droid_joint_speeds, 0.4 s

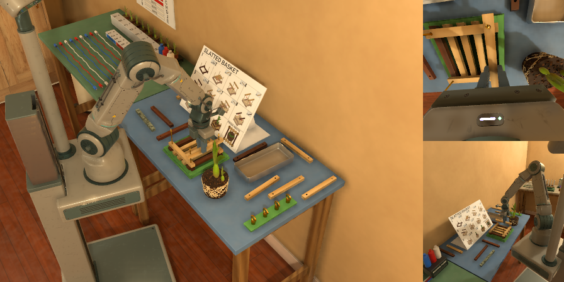R joints 41 27 46 130 -33 35 13, 431 -7 97, -1 1 -100, 29 -96 -1, 17. Torso joints 511. Base. Camera 54 -1263 1298, 24 71 -66, 94 -33 -2

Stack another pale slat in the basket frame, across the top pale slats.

[-0.16, 0.15, -0.17, 0.03, -0.24, -0.15, 0.22, 1.00, 0.001, 0.000, 0.000, 0.000]
